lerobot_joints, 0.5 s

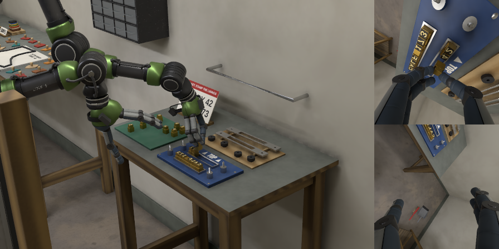R joints 2 -31 135 0 -102 0, 362 -231 229, 67 -2 -74, 74 -2 67, 126, tips 0 -75 146, 12 74 147, -12 74 147. L joints -18 10 72 -25 -59 -91, 569 62 70, 15 -37 -92, 57 79 -22, 6, tips 0 12 145, 12 -13 147, -12 -9 145. Torso joints 825. Base. Camera 349 -1615 888, 10 91 -41, 99 -13 -4
{"right_j1.pos": 2.2, "right_j2.pos": -30.7, "right_j3.pos": 134.5, "right_j4.pos": 0.0, "right_j5.pos": -101.6, "right_j6.pos": -0.4, "right_grip.pos": 100, "right_thumb_x.pos": 0.0, "right_thumb_y.pos": -74.9, "right_thumb_z.pos": 145.6, "right_index_x.pos": 11.5, "right_index_y.pos": 73.7, "right_index_z.pos": 146.7, "right_middle_x.pos": -11.5, "right_middle_y.pos": 73.7, "right_middle_z.pos": 146.7, "left_j1.pos": -17.7, "left_j2.pos": 9.6, "left_j3.pos": 72.4, "left_j4.pos": -24.7, "left_j5.pos": -59.3, "left_j6.pos": -90.6, "left_grip.pos": 5, "left_thumb_x.pos": 0.0, "left_thumb_y.pos": 12.4, "left_thumb_z.pos": 144.8, "left_index_x.pos": 11.5, "left_index_y.pos": -13.1, "left_index_z.pos": 146.8, "left_middle_x.pos": -11.5, "left_middle_y.pos": -9.2, "left_middle_z.pos": 145.4, "t1.pos": 824.9, "forward.pos": 0.0, "left.pos": 0.0, "turn_left.pos": 0.0}

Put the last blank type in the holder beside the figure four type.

{"right_j1.pos": 2.2, "right_j2.pos": -30.7, "right_j3.pos": 134.5, "right_j4.pos": 0.0, "right_j5.pos": -101.6, "right_j6.pos": -0.4, "right_grip.pos": 100, "right_thumb_x.pos": 0.0, "right_thumb_y.pos": -74.8, "right_thumb_z.pos": 145.6, "right_index_x.pos": 11.5, "right_index_y.pos": 73.6, "right_index_z.pos": 146.8, "right_middle_x.pos": -11.5, "right_middle_y.pos": 73.6, "right_middle_z.pos": 146.8, "left_j1.pos": -18.0, "left_j2.pos": 10.8, "left_j3.pos": 70.3, "left_j4.pos": -25.0, "left_j5.pos": -59.8, "left_j6.pos": -91.5, "left_grip.pos": 0, "left_thumb_x.pos": 0.0, "left_thumb_y.pos": 8.4, "left_thumb_z.pos": 143.5, "left_index_x.pos": 11.5, "left_index_y.pos": -7.6, "left_index_z.pos": 145.0, "left_middle_x.pos": -11.5, "left_middle_y.pos": -9.6, "left_middle_z.pos": 145.2, "t1.pos": 824.9, "forward.pos": 0.0, "left.pos": -0.1, "turn_left.pos": 0.0}
